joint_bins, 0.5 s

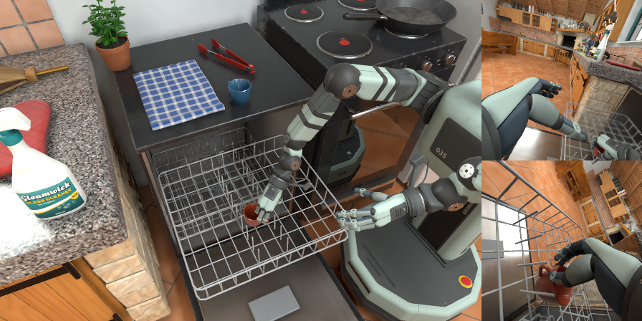R joints 115 5 -7 94 -28 19 -46, 590 -191 581, 22 -7 -97, 79 60 14, 21, tips 13 23 105, 20 56 105, 5 56 105, -9 34 56. L joints 138 26 59 138 52 50 67, 483 21 868, 47 -77 -43, -87 -48 -10, 81, tips 13 10 103, 18 -89 104, 3 -89 105, -11 -90 102. Torso joints 470. Camera 867 339 1500, -24 -63 -74, -92 39 -3

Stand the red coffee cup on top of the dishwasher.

114 129 130 119 127 134 126 65 128 128 128 128 128 128 128 128 128 128 128 128 128 128 128 128 128 128 128 255 128 128 128 128 128 128 128 128 128 128 128 128 128
